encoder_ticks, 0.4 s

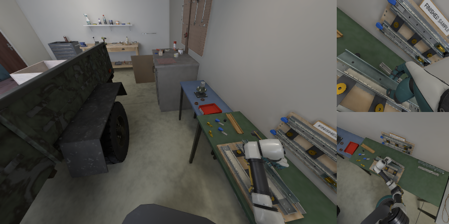R joints 17 19 92 -16 -93 64, 466 -443 89, 0 0 -100, 34 -94 0, 26, tips 14 26 124, 24 67 126, 5 68 126, -10 43 56, -22 42 51. Torso joints 445. Base. Camera 76 13 698, 75 16 -64, 20 -98 0
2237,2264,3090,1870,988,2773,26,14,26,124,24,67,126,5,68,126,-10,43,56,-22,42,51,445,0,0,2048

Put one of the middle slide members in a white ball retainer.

2258,2282,3081,1938,947,2770,11,18,67,105,21,45,118,6,45,115,-10,44,56,-21,41,51,445,0,0,2048
